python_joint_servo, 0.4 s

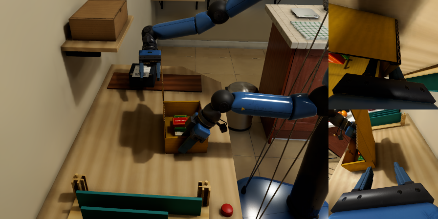R joints 18 47 29 56 -92 71, 664 -212 139, 11 84 -53, 99 -11 2, 60. L joints -12 6 89 -4 -61 6, 588 120 36, 55 -6 -83, 11 99 0, 32. Torso joints 831. Base. Camera 771 907 755, -12 -81 -57, -99 15 0
right.servo_j([0.317, 0.821, 0.507, 0.984, -1.600, 1.244])
right.gripper.move(0.060)
left.servo_j([-0.210, 0.102, 1.549, -0.064, -1.064, 0.112])
left.gripper.move(0.032)
torso.move(0.831)
base.move(0.000, 0.000, 0.000)

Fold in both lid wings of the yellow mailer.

right.servo_j([0.258, 0.637, 0.849, 1.001, -1.647, 1.424])
left.servo_j([-0.210, 0.105, 1.501, -0.066, -1.020, 0.115])
left.gripper.move(0.018)
